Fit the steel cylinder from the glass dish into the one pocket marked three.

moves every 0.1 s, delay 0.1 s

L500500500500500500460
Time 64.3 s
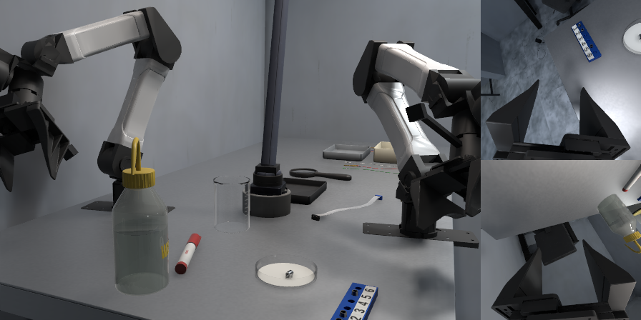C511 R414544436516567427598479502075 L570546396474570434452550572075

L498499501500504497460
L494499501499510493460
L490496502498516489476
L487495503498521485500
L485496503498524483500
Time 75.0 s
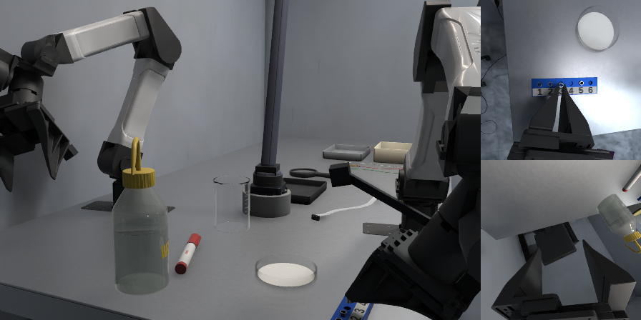C511 R414544436516567427598479502075 L534566378462588529561500579007

L499504501
hold
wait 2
L500505502
L499508503
L499508503
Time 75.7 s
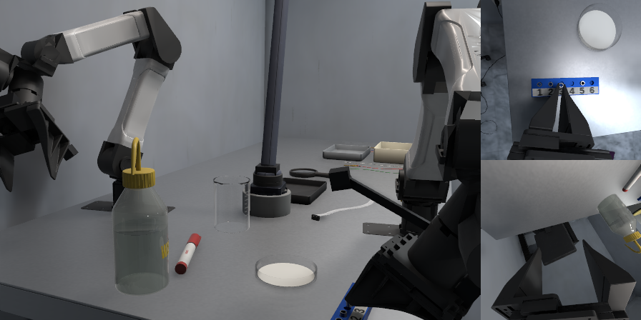C511 R414544436516567427598479502075 L534567378462588528561501579007

hold
L499504501
L499503501
L498503501
L499504501
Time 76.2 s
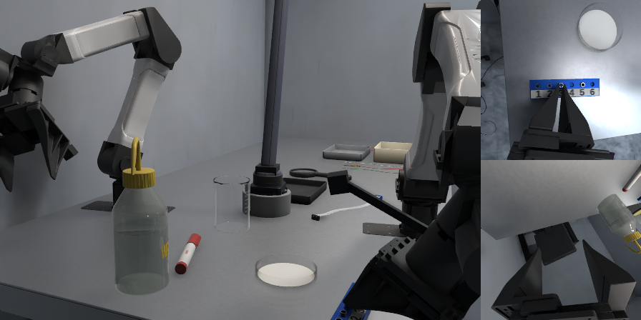C511 R414544436516567427598479502075 L534568378462588529561500579007

L500505501
L500506501
hold
hold
L500503501501500500507
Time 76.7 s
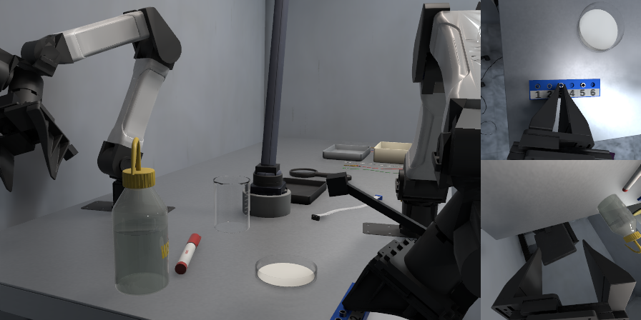C511 R414544436516567427598479502075 L534568378462588529561501579007

L500502501
hold
L500501501
L500498501
L499494501
L501487500499500499500
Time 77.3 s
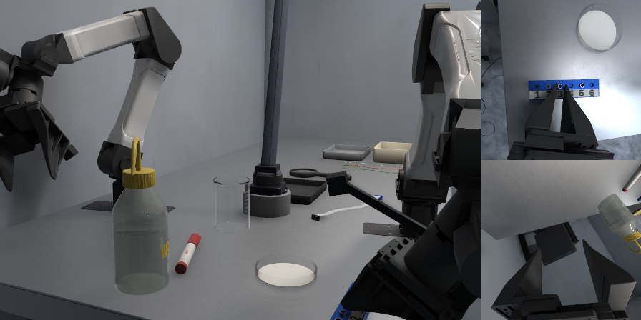C511 R414544436516567427598479502075 L534568379462588529561500579014

L501480501497499499500
L503477503492497498500
L505478506488496497500
L507480510486496496500
L507482511486495496500
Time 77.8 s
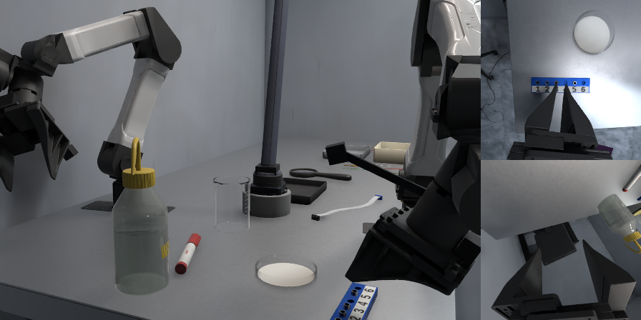C511 R414544436516567427598479502075 L535558381464592515557509582014

L508483511486495497500
L508485509488496497500
L506489506491497497500
L503494503495498498500
L501497502
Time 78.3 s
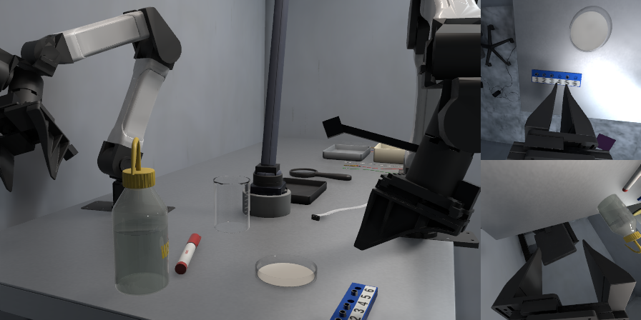C511 R414544436516567427598479502075 L538551384468595497553520582014

hold
L500499500499500500500
hold
hold
hold
L500499501
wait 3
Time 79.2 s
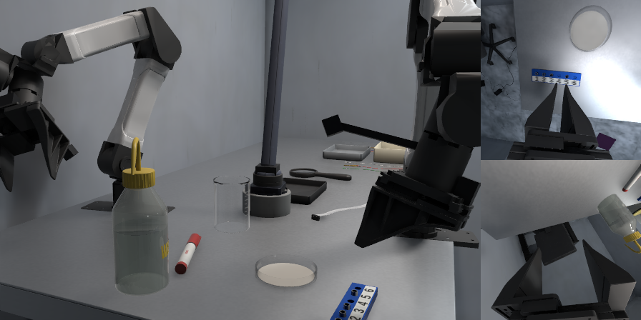C511 R414544436516567427598479502075 L538551385468595496553521582014

hold
hold
hold
hold
hold
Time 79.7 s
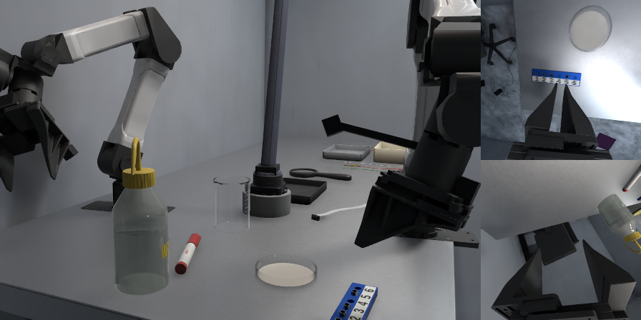C511 R414544436516567427598479502075 L538551385468595496553521582014

hold
hold
hold
hold
hold
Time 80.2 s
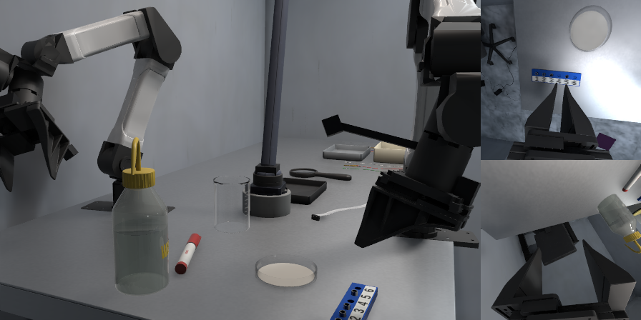C511 R414544436516567427598479502075 L538551385468595496553521582014

done
